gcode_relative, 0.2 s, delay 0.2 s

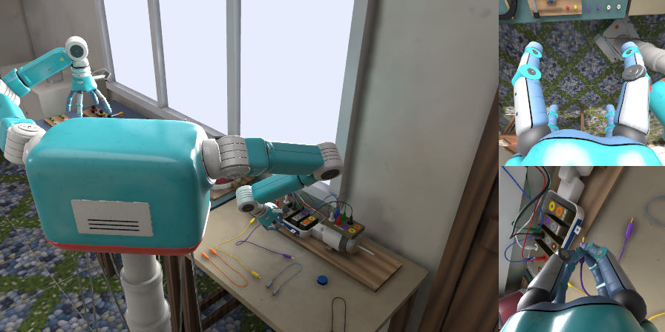R 277 -432 109, 39 -55 -74, -31 68 -67, 1, tips 0 0 122, 6 0 125, 0 14 122, -12 0 121. L 406 259 474, 1 0 -100, 0 -100 0, 126, tips 0 73 123, 73 0 123, 0 -73 123, -73 0 123. Base. Camera -930 -368 1046, 86 4 -50, 5 -100 2

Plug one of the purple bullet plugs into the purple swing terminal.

T1 G91 G1 X15.8 Y-9.1 Z6.5 A8.7 B-8.0 C-10.5 S0.0
